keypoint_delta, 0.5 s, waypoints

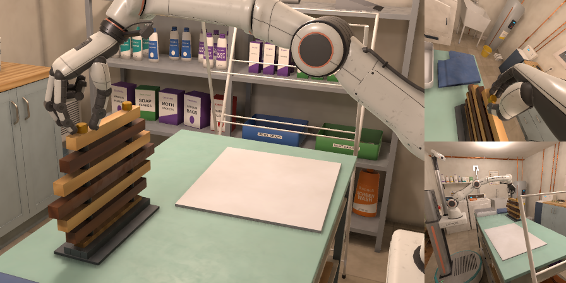R -270 353 1063, -1 100 0, -91 -1 -41, 26, tips 21 43 176, 34 90 178, 8 90 178, -14 57 94, -30 55 85. Base. Camera 664, 1 34 94, 100 -2 0

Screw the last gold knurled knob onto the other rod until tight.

R501499500492500497507500504t500502500i500496499m501492500r500500499l501500500 B500500500
